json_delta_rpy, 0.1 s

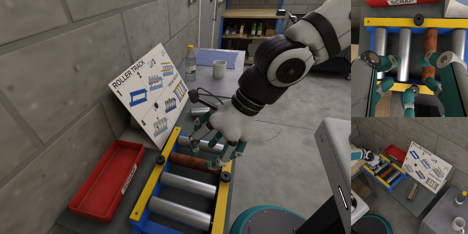R 466 127 174, 41 13 -90, -69 -60 -40, 55, tips 0 -35 147, 34 -11 147, 21 29 147, -21 29 147, -35 -11 147. Base. Camera 425 426 527, 29 -72 -63, -94 -34 -5

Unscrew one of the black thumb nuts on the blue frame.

{"arm": {"position": {"x": -10.1, "y": -1.4, "z": -8.8}, "rotation": {"roll": -0.9, "pitch": 4.3, "yaw": -1.2}, "grip": 0.28}}
